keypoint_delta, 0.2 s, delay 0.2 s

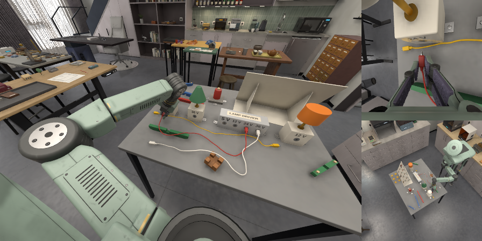R -95 424 524, -31 87 38, 85 43 -31, 13. Base. Camera 483, 0 67 74, 100 0 0

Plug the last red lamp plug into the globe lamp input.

R510505522512505499489494507
